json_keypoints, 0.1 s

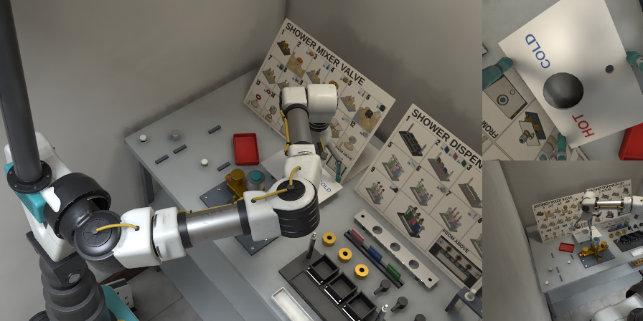R 679 -218 44, 3 0 -100, -45 89 -2, 166, tips 0 -85 201, 87 50 197, -73 41 202. Camera -202 -833 1417, 43 44 -79, 75 -66 4
{"arm": {"points": [675.7, -217.8, 163.8, 721.7, -301.2, 45.5, 637.1, -135.3, 42.2], "thumb": [0.0, -84.9, 201.1], "index": [87.1, 49.5, 196.6], "middle": [-73.0, 40.5, 202.3]}}

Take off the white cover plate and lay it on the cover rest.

{"arm": {"points": [675.7, -218.0, 142.3, 719.1, -294.8, 24.1, 641.1, -142.1, 20.7], "thumb": [0.0, -77.6, 202.3], "index": [63.5, 36.1, 204.0], "middle": [-60.4, 43.8, 204.2]}}
